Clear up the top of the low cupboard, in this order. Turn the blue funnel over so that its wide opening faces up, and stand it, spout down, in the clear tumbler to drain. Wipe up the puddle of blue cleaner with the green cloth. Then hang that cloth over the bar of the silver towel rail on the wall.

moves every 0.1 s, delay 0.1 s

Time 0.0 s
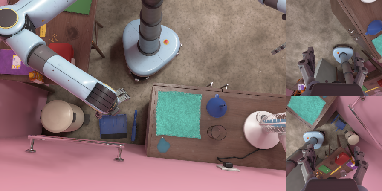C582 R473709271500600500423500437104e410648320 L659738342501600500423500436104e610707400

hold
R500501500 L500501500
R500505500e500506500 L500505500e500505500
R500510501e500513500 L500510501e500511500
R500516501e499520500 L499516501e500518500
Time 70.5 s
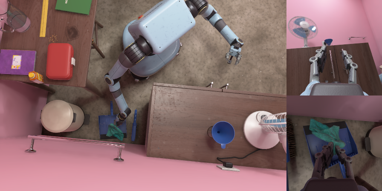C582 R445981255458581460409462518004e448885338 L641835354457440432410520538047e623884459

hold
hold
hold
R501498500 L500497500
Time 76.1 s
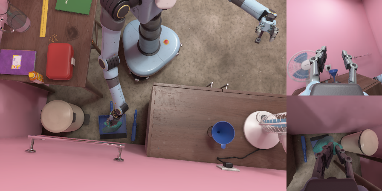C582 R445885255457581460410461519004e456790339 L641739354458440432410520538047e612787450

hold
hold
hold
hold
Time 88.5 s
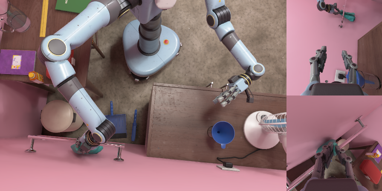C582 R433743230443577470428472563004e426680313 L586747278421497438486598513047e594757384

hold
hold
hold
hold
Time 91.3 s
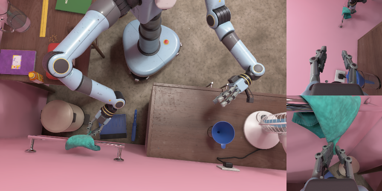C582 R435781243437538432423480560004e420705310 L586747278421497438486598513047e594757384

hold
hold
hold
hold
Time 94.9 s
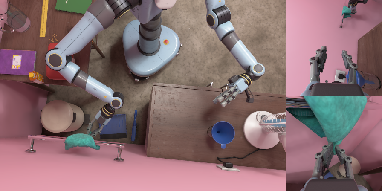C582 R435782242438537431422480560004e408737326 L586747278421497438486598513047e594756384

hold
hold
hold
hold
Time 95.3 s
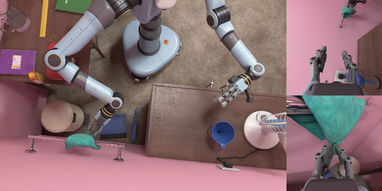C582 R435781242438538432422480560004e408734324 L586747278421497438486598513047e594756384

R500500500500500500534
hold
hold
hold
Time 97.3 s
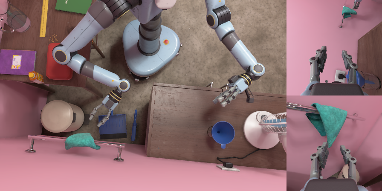C582 R442778260437512424423478560038e408755338 L586747278421497438486598513047e594756384

R501499511
R500500504498500502500
R500499501
hold
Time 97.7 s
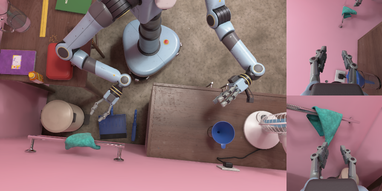C582 R443778264437505423424478561038e409762346 L586747278421497438486598513047e594756384

hold
hold
hold
hold
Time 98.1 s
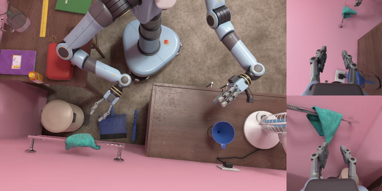C582 R443778264437505423424478561038e409763346 L586747278421497438486598513047e594756384

hold
hold
hold
hold
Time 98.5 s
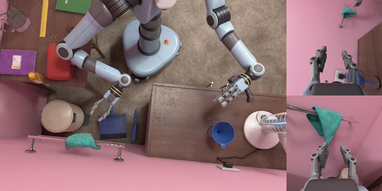C582 R443778264437505423424478561038e409763346 L586747278421497438486598513047e594756384

hold
hold
hold
hold
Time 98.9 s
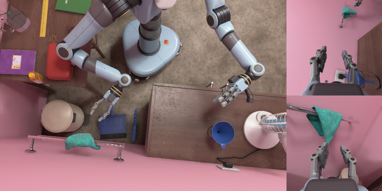C582 R443778264437505423424478561038e409763346 L586747278421497438486598513047e594756384

hold
hold
hold
hold
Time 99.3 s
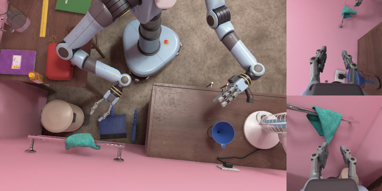C582 R443778264437505423424478561038e409763346 L586747278421497438486598513047e594756384

done
